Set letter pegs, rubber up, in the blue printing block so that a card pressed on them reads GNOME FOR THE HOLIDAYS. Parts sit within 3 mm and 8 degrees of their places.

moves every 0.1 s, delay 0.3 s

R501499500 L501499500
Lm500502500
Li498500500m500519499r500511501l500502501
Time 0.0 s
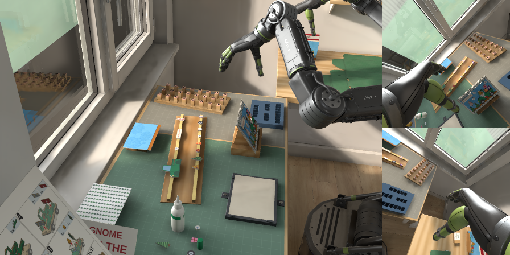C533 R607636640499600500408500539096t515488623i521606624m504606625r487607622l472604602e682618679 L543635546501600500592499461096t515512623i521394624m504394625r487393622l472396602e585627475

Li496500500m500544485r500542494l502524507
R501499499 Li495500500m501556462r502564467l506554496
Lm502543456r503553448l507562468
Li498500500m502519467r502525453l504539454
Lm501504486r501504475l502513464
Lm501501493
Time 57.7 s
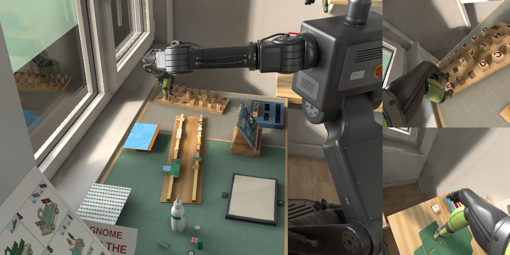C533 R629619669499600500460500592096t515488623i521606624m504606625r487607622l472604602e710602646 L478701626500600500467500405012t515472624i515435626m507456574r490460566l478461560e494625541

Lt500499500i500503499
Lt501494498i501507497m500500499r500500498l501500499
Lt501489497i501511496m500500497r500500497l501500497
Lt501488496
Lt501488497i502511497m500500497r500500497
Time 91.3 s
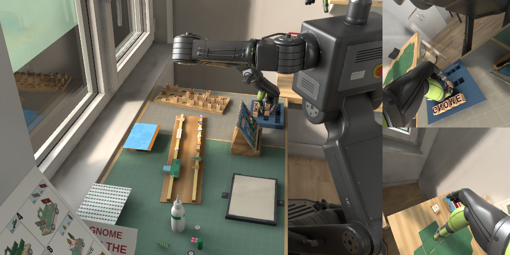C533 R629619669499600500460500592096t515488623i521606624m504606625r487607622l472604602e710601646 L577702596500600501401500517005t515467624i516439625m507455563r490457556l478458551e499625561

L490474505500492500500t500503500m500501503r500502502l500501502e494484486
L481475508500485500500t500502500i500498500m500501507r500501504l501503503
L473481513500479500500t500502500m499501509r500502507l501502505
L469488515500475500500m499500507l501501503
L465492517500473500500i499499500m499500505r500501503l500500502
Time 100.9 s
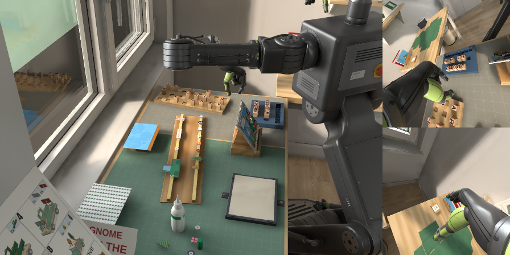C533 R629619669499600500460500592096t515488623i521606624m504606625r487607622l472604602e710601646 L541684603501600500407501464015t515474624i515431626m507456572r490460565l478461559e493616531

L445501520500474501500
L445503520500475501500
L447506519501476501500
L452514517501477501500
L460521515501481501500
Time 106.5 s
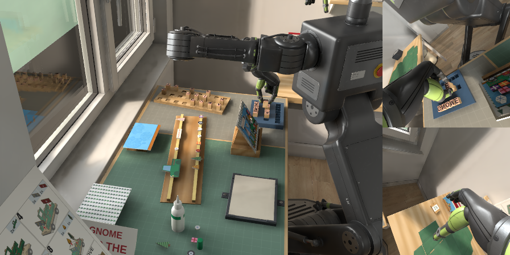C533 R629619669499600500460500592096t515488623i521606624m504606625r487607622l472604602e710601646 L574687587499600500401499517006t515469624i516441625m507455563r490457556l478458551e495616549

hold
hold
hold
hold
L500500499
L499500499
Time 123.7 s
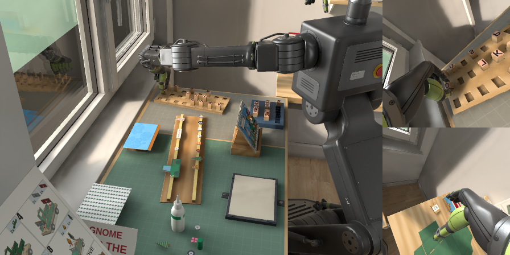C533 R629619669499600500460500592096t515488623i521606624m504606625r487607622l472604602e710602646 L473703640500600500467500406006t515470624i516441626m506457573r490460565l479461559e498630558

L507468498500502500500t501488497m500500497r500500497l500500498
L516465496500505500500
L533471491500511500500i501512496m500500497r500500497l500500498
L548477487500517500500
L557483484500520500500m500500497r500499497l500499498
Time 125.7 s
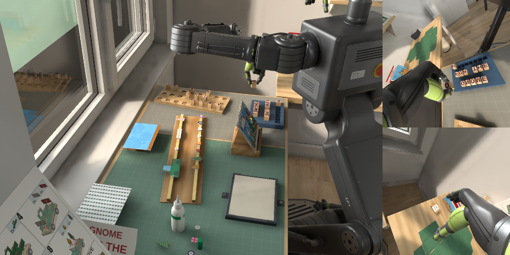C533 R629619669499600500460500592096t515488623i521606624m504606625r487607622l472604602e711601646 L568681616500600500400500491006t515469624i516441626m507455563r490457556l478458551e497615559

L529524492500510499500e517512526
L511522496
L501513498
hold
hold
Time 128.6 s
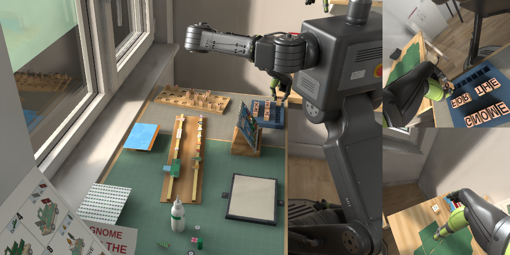C533 R629619669499600500460500592096t515488623i521606624m504606625r487607622l472604602e710601646 L591696610499600500402499519006t515469624i516441626m507455563r490457556l478458551e509623580

L500506499
L500504499
hold
L500500499
hold
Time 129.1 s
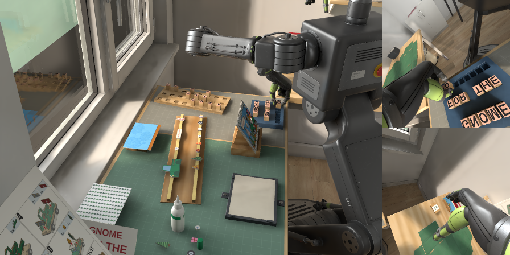C533 R629619669499600500460500592096t515488623i521606624m504606625r487607622l472604602e710601646 L591701610499600500402499519006t515469624i516441626m507455563r490457556l478458551e509626580

hold
L499500499t501491497i501508497
Lt500497499i500503499
L500498499t500501500i500499500
L500494499t500504500i500497500
L499485500500499500500t500505500i499495500
L498476501500496500500t500506500i499492500m500502503r500502504l500501501e495485496
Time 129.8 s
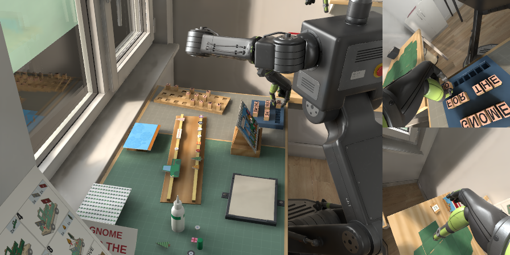C533 R629619669499600500460500592096t515488623i521606624m504606625r487607622l472604602e710601646 L591702610499600500402499519006t515469624i516440626m507455563r490457556l478458551e509627580

L493474506500488500500t500502500i499495500m500501504r500501504l501502505e492482491
L488477511500480500500m500501507r500502507l500501504e488481485
L484483513501475500500m500500504r500500504l500501503e487484481
L483489514501472500500t500499500r500500503l500500502e489487482
L482492515500470499500m499500502r500500502e491488483
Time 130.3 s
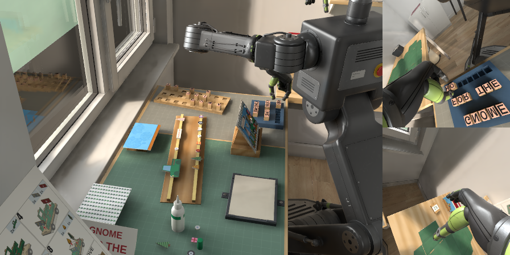C533 R629619669499600500460500592096t515488623i521606624m504606625r487607622l472604602e711601646 L589693611499600500401499510016t515475624i515433626m507456565r490458559l478460553e507621578

L481493515500469499500r500500502l501500502
L480494514500468500500m500500502r500500502
L480494514500468500500m500500502r500500502l500500502
L481495512500468500500m500500502r500501501
L480495512501468500500m500500502r500501501l500500501
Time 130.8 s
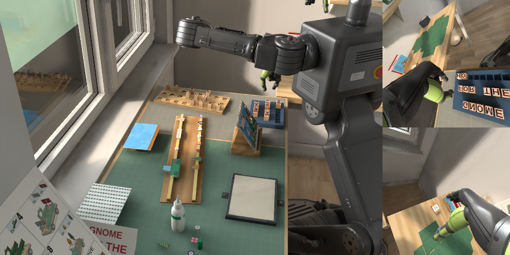C533 R629620669499600500460500592096t515488623i521606624m504606625r487607622l472604602e710602646 L580687619499600499409499458014t515474624i515432626m506457570r490459564l478460557e501614569

L480496512501468500500m500500502
L480497511500468500500m500500502
L480497510500468500500l501501501
L479496510501468500500t500501500
L479497509501467500500e502506504
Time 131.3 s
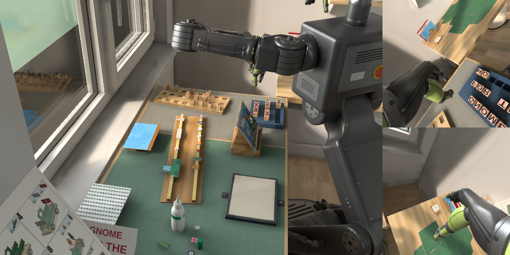C533 R629619669499600500460500592096t515488623i521606624m504606625r487607622l472604602e710602646 L569685627499600500449499414014t515474624i515432626m506457573r490460566l478460559e498615562

Re500500501 L479497508500467499500e503503508
L479497508500468500500e503501510
L479499506500469500500e506505512
L480496506500469500500e506503513
L479498505500468500500e506501514
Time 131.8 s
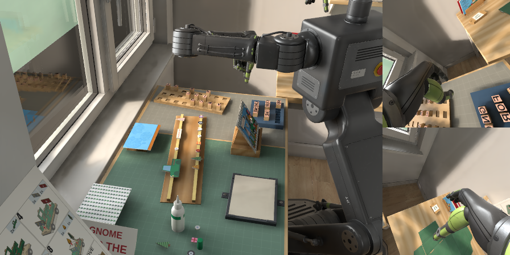C533 R629619669499600500460499592096t515488623i521606624m504606625r487607622l472604602e711601646 L557684632501600500508500400015t515475624i515432626m506457574r490460566l479461560e499619562

L478500504500468500500
L478498504500468501500i501500500
L478498502500468501500
L478499502500468500500
L477499501500468500500e507501512
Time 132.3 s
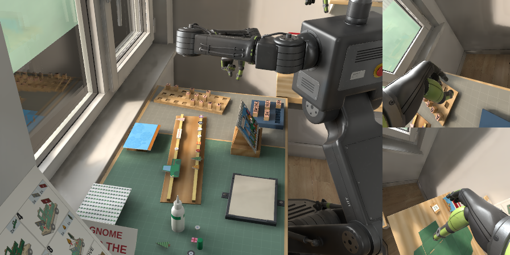C533 R629619669499600500460500592096t515488623i521606624m504606625r487607622l472604602e710602646 L545683636501600500563500423015t515475624i515432626m506457574r490460566l479461560e502621569

L477499500500469500500i499500500
L477499499500469500500
L477501498500468500500e506496510
L476500498500468501500e507481513
L476499498500469501500e507480512
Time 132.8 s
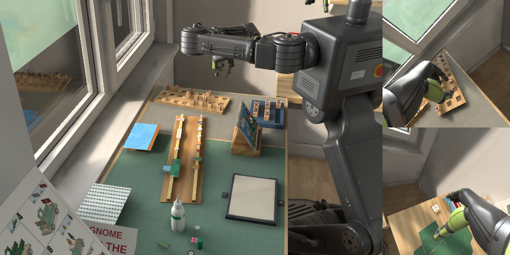C533 R629619669499600500460500592096t515488623i521606624m504606625r487607622l472604602e710601646 L532683637500600500596500473015t515475624i516432626m506457574r490460566l479461560e505623575

L476500497500468500500e505488508
L476501496500468500500e505492508
Re500500500 L476502495500468500500e505492507
L475501495501468500500e505493506
L475503493500469500500e504496504
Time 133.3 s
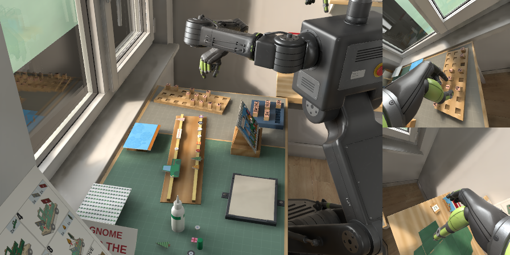C533 R629619669499600500460500592096t515488623i521606624m504606625r487607622l472604602e710601646 L519684636500600500595500532015t515475624i515432626m506457574r490460566l479461560e508617580

L475504493500469500500e505499506
L475509493500469500500
L477515492500472500500
L485520494500481500500
L493521497501491501500
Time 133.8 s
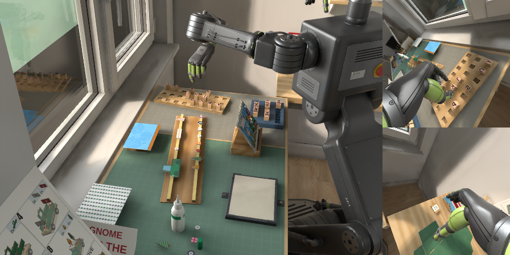C533 R629619669499600500460500592096t515488623i521606624m504606625r487607622l472604602e710601646 L506686633500600500559500581015t515475624i515432626m506457574r490460566l479461560e511614583

L498513498
L500504498
L501499499500500500500
hold
hold
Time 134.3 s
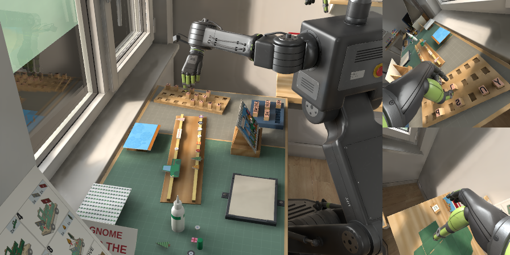C533 R629619669499600500460500592096t515488623i521606624m504606625r487607622l472604602e710602646 L499695631500600500532500595015t515475624i515432626m506457574r490460566l479461560e512622585

hold
L500499499
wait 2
L500502499
L500506498
L500511499
L500515499t500495500i500507500
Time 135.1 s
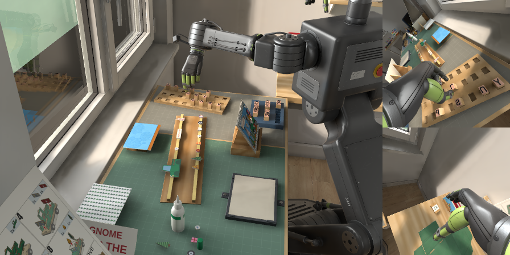C533 R629619669499600500460500592096t515488623i521606624m504606625r487607622l472604602e710602646 L499696631500600500532500595015t515475624i515432626m506457574r490460566l479461560e512622585

L500513499500501500500
L501508499i501507499
Lt500496500i501507499
Li501506500
L500499499t500499500i500502500
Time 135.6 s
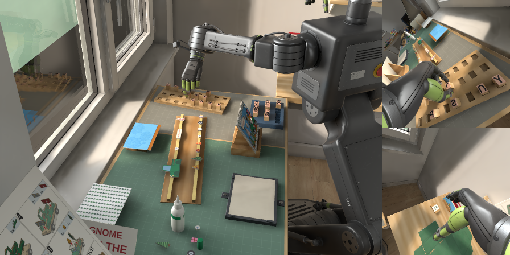C533 R629619669499600500460500592096t515488623i521606624m504606625r487607622l472604602e710602646 L499702631500600500533500594009t515471624i515437626m506457574r490460566l479461560e513626586

Lt501495498i501505498m500500499r500500499l500499499
Lt501490497i501509496m500500497r500500497l500500497
Lt501489497i502510496l501500497
L500497500t501489497i502511497m500500497r500500497l501500497
L500488499t501489497m500500497r500500497l501499497
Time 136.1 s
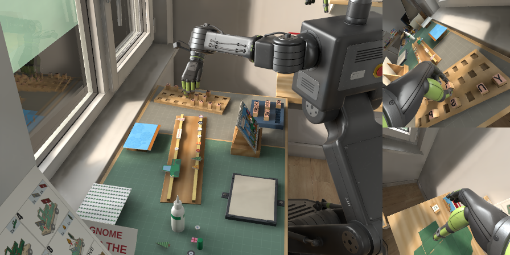C533 R629619669499600500460500592096t515488623i521606624m504606625r487607622l472604602e710601646 L499703631500600500533500594006t515470624i516440625m506457574r490460566l479461559e514626586

L501478499500501500500m500500497e497485499
L505471500500505500500m500500497r500500497l500500498
L510469501500511500500m500500497r500500497l500500498
L516476503500519500500
L520484504500525500500m500500497r500499497l500499498
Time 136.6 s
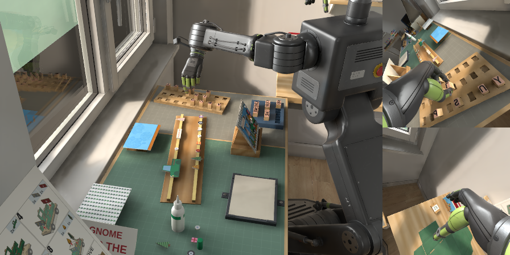C533 R629619669499600500460500592096t515488623i521606624m504606625r487607622l472604602e710601646 L499697631500600500535500594005t515469624i516441626m507457569r490460561l479460555e513623585

L523490504500528500500
L525492504499530500500
L525493503499531500500m500499498r499499499l500499499e500488499
L524494503500531500500e500488499
L524495502500531500500e498490496
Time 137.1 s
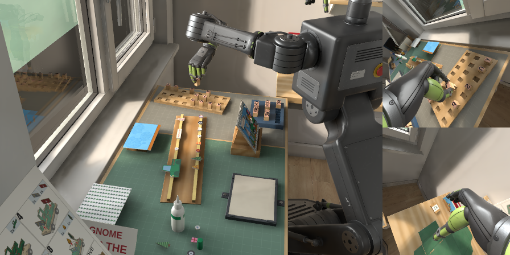C533 R629619669499600500460500592096t515488623i521606624m504606625r487607622l472604602e710601646 L508687633500600501566500575005t515469624i516441626m507456565r490459557l479460552e510614583

L524495501500530500500m500499499r500498499e498491496
L524495500500530500500e498491496
L523496500500531500500e497493495
L523496499500531500500e497492494
L523496498500531500500
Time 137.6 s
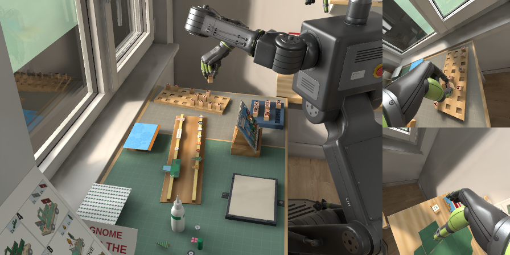C533 R629619669499600500460500592096t515488623i521606624m504606625r487607622l472604602e710602646 L523684635500600500598500520006t515469624i516441626m507455563r490458556l478459551e510608581

L522496498500530500500
L522497497500530499500
L522497496500531499500
L522497496500531500500e495494490
L522498495500530500500e495493490
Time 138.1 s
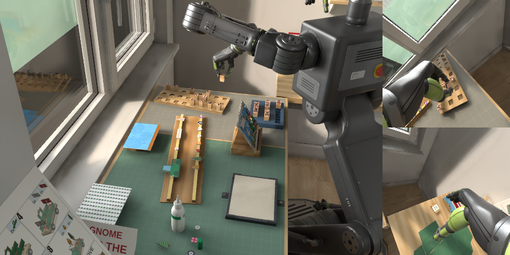C533 R629619669499600500460500592096t515488623i521606624m504606625r487607622l472604602e710602646 L535682635500600500593500462006t515469624i516441626m507455563r490457556l478459551e508605578

L522498494500531500500e494496488
L521498493500531500500e494498487
L521498493500530500500e493497487
L521498492500531500500e494497487
L521498491500531499500e495497487
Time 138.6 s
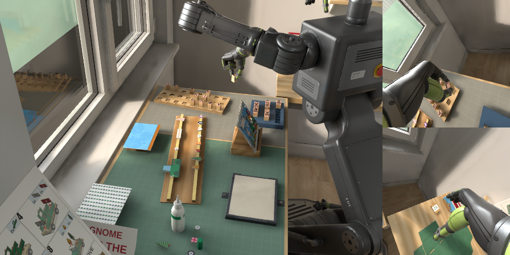C533 R629619669499600500460500592096t515488623i521606624m504606625r487607622l472604602e710601646 L547682633500600500556500417006t515469624i516441626m507455563r490457556l478459551e505602572

L520498491500530499500t502489497e494499487
L520498490500530500500e493505487
L520499489500531500500e496504490
L520500489500531500500e497502493
L520499488500531500500e498499496
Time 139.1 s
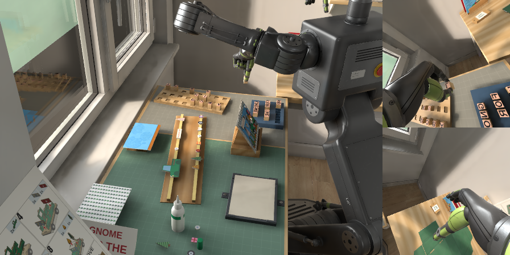C533 R629619669499600500460500592096t515488623i521606624m504606625r487607622l472604602e710601646 L559681629500600500501500400006t515469624i516441626m507455563r490457556l478459551e501600565

L519500487500531500500e500499499
L518500488500530500500e500502501
L519500487500531500500e501502504
L520500485500532500500e502503507
L519501485500531500500e504504510
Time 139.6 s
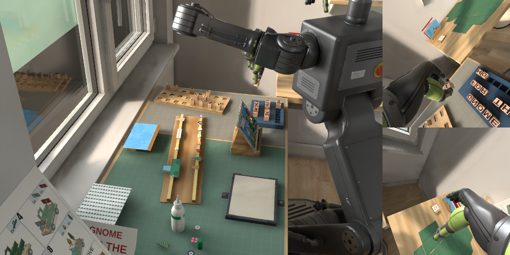C533 R629619669499600500460500592096t515488623i521606624m504606625r487607622l472604602e710601646 L569681623499600500445500416006t516469624i516441626m507455563r490457556l478459551e500601562

L519502484500531500500
L519502483500531500500
L518503482500531500500
L518505481500531500500
L517510482500530500500
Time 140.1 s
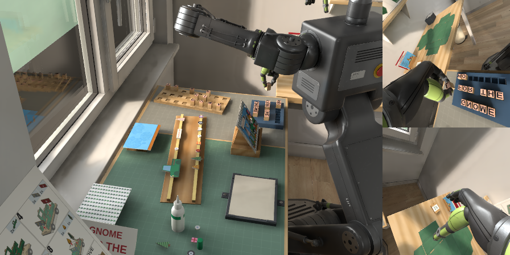C533 R629619669499600500460500592096t515488623i521606624m504606625r487607622l472604602e710602646 L580682615500600500408500461006t516469624i516441626m507455563r490457556l478459551e501603566

L516516483500528500500e513518523
L511520488500519500500e509514517
L505521493500509500500e507513511
L501514497500503500500
hold
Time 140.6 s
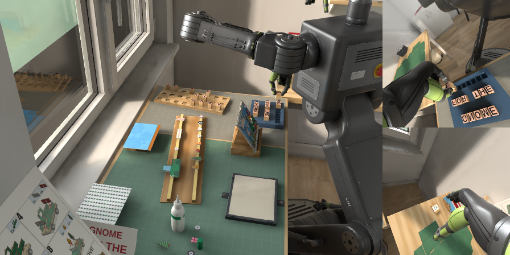C533 R629619669499600500460500592096t515488623i521606624m504606625r487607622l472604602e710602646 L589688606500600500401500514006t516469624i516441626m507455563r490457556l478459551e506612576

hold
hold
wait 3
L499502500
L500505501499500500500
L500508500
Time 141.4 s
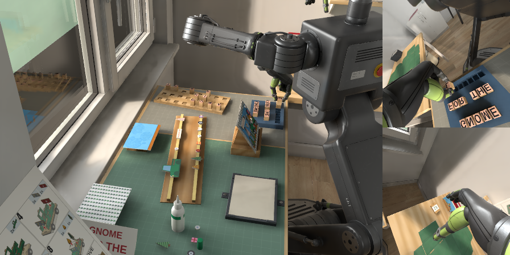C533 R629619669499600500460500592096t515488623i521606624m504606625r487607622l472604602e710601646 L590693605500600500402500519006t516469624i516441626m507455563r490457556l478459551e507616579

L500511499
L500512499
L500511499
L500508499
L500506499
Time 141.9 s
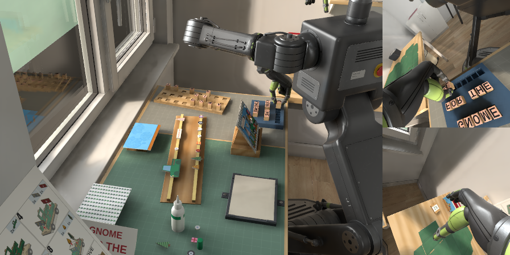C533 R629619669499600500460500592096t515488623i521606624m504606625r487607622l472604602e710601646 L590697605500600499402500519006t516469624i516441626m507455563r490457556l478459551e508618580

hold
L499501499
hold
hold
hold
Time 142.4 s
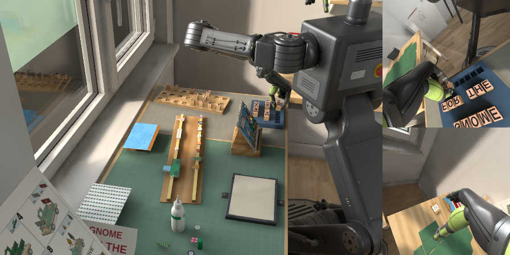C533 R629619669499600500460500592096t515488623i521606624m504606625r487607622l472604602e710601646 L590701606500600499402500519006t516469624i516441626m507455563r490457556l478459551e509621580

L500500499t501495499i500506498
Lt500501500i500501500
L500499499t500502500i500498500
L500495500t500504500i500496500
L499486500t500505500i500492500m500500502r500501502l500501501
L497478500500498500500i499493500m500502506r500503503l501503503e496484496
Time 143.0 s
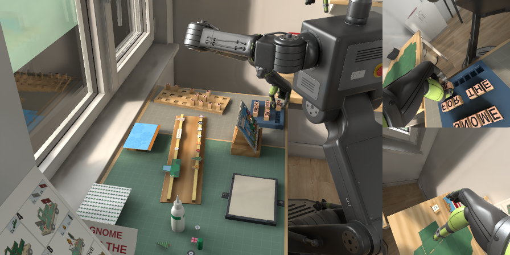C533 R629619669499600500460500592096t515488623i521606624m504606625r487607622l472604602e710601646 L590701605500600499402500518008t516470624i516440626m507455563r490457556l478459551e509621580

L487473502500492500500t499501500i499496500m500501505r500501505l500502505
L474473505500486500500m500502508r500501503l500501503
L461479509500479500500m500502504r500499505l500500502
L452486511500474500500m500501504r500501505l501500502
L448491512500471500500m500500502r500501505e482492453
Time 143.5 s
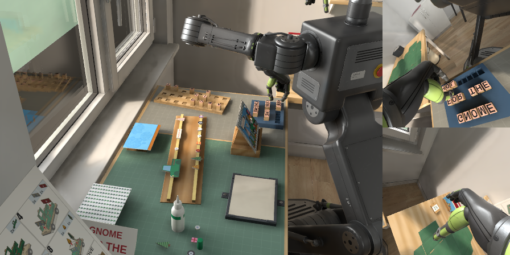C533 R629619669499600500460500592096t515488623i521606624m504606625r487607622l472604602e710602646 L586692607500600499401500510016t515475624i515432626m507456568r490459560l478461555e506615577

L448493513501471500500
L448495514501471501500m499499502l500500502
L448497514500471501500t500501500i500500499
L448498513500471500500l500500502
L448500513501470500500e498498475
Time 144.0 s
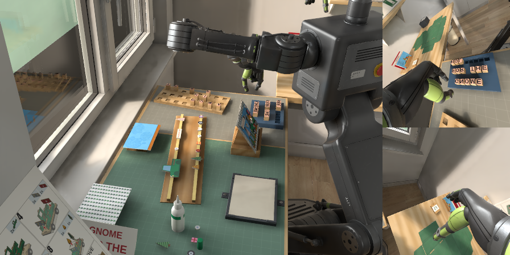C533 R629619669499600500460500592096t515488623i521606624m504606625r487607622l472604602e710601646 L559686613501600500408500460014t515474624i515432626m507457573r490460566l479461557e496611552

L449502513501471501500i500499500
L449504513500472501500
L453511513500473500500
L461519510500477500500e499509498
L476522506500486501500e499513502
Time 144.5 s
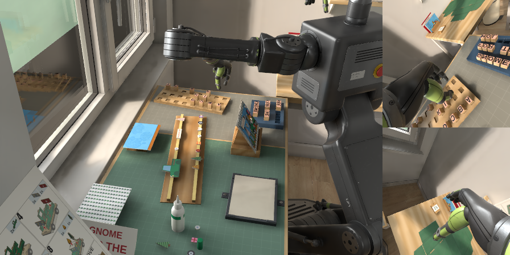C533 R629619669499600500460500592096t515488623i521606624m504606625r487607622l472604602e710602646 L531686621500600500443500418016t515475624i515432625m506457574r490460566l479461559e494611537

L491521502
L500512500
L502503499501500501500
hold
hold
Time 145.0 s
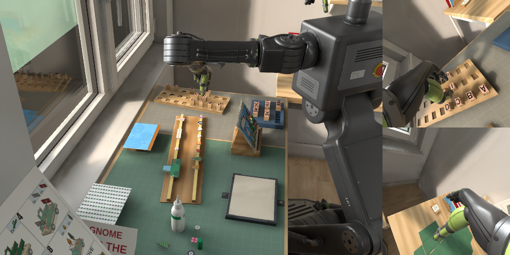C533 R629619669499600500460500592096t515488623i521606624m504606625r487607622l472604602e710601646 L516697625500600500468500405016t515475624i515432625m506457574r490460566l479461559e493615536

hold
hold
L501498500
L502498501
hold
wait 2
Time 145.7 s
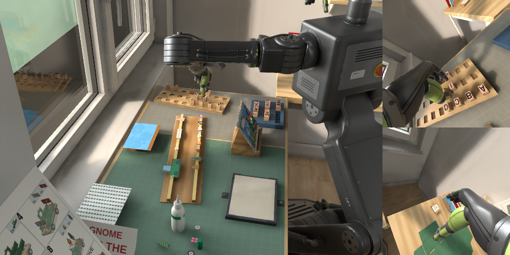C533 R629619669499600500460500592096t515488623i521606624m504606625r487607622l472604602e710601646 L516697625500600500468500405016t515475624i515432625m506457574r490460566l479461559e493616536

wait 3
L500502499
L500505499500501500500
L501509499
L501512499t500495500i499503500
L501510499
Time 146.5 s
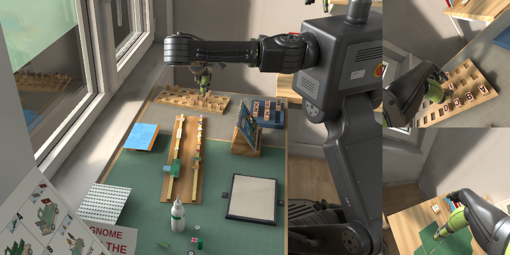C533 R629619669499600500460500592096t515488623i521606624m504606625r487607622l472604602e710601646 L516698625500600500468500405016t515475624i515432625m506457574r490460566l479461559e493616537

L501506500i500504500
Lt500496500i500504500
Lt500496500i500504500
Li500504500
Lt500496500i500505500
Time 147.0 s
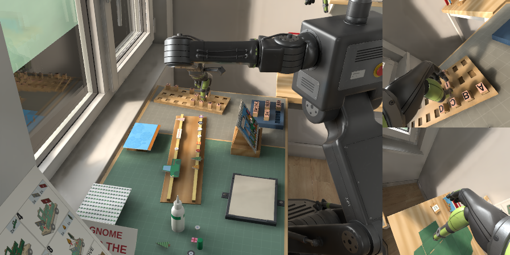C533 R629619669499600500460500592096t515488623i521606624m504606625r487607622l472604602e710601646 L516703625500600500467500405010t515470624i515434625m506457574r490460566l479461559e493618538

Lt500499499i500502499
Lt501494498i501505498m500500499r500500499l500500499
L500497499t501490497i502509497m500500497r500500497l501500497
L500489499t501489497i502510497
L502478499m500500497r500500497
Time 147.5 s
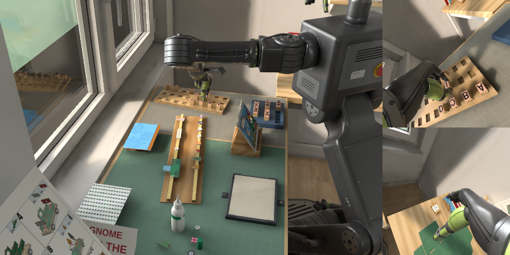C533 R629619669499600500460500592096t515488623i521606624m504606625r487607622l472604602e710601646 L516703625500600500467500405006t515468624i515438625m506457574r490460566l479461559e493618539

L507470497500503500500m500500497r500500497l501499498
L514467494500508500500m500500497l501500498
L530472489500517500500m500500497r500500497l500500498
L545479485499525500500m500500497r500500497l500500498e500494501
L553486483499529500500e500494508
